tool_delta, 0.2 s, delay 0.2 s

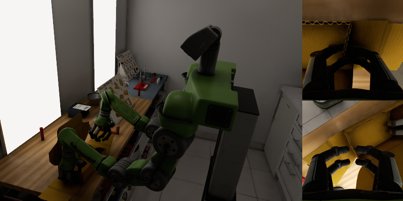R -233 746 1080, -15 96 -24, -63 -28 -72, 12, tips 18 -14 131, 18 14 131, -18 14 131, -18 -14 131. L -328 837 865, -1 100 1, -33 1 -94, 0, tips 17 -9 133, 18 -23 139, -18 -7 133, -18 7 134. Base. Camera 848, 3 40 92, 100 -8 0

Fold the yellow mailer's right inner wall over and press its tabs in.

R441456475489460555499t500500500i500500500m500500500r500500500 L504500522499502499501t502504499i500521494m500509497r500490496 B500500500
